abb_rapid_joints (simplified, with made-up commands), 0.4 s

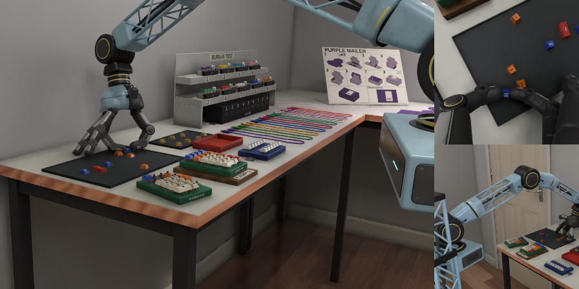R joints 25 63 5 61 5 76 -67, 793 -265 5, -25 27 -93, 73 68 0, 11, tips 0 -19 157, 30 112 167, 0 15 160, -30 126 156. Torso joints 454. Camera 286 900 340, 21 -95 -24, -97 -23 4
MoveAbsJ [25.4,62.8,5.1,60.8,4.6,76.4,-67.4], v10, fine, tool0;
g_MoveTo 10.9;
Set_thumb [0.0,-19.0,157.0];
Set_index [30.3,112.1,166.8];
Set_middle [0.0,15.1,159.7];
Set_ring [-30.3,125.8,155.7];
Set_torso [454.0];

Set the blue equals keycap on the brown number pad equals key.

MoveAbsJ [24.9,63.1,4.7,59.8,4.1,78.0,-66.7], v10, fine, tool0;
g_MoveTo 7.3;
Set_thumb [0.0,-17.8,157.3];
Set_index [30.3,112.7,166.4];
Set_middle [0.0,12.7,159.1];
Set_ring [-30.3,119.0,161.6];
